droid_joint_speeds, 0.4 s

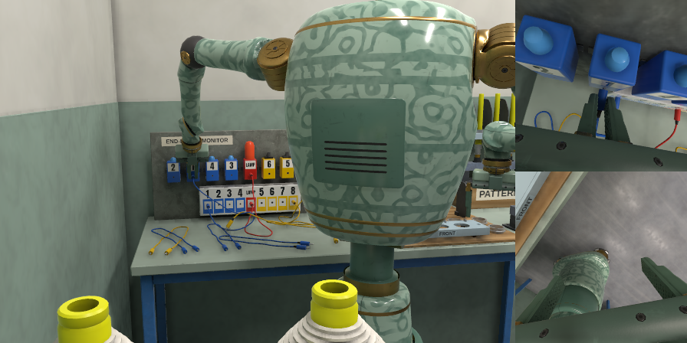R joints 37 50 -57 115 89 -110 90, 361 -243 133, 0 0 -100, 0 -100 0, 110. L joints -38 108 -23 77 145 -8 -4, 343 721 180, 40 28 -87, 56 -83 0, 12. Torso joints 414. Base. Camera -1039 -237 470, 88 45 -17, 45 -89 -1

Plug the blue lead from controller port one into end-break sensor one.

[0.00, 0.00, 0.00, 0.00, 0.00, 0.00, 0.00, 0.00, -0.02, -0.01, 0.03, -0.02, 0.00, -0.01, 0.00, 1.00, 0.000, 0.000, 0.000, 0.000]
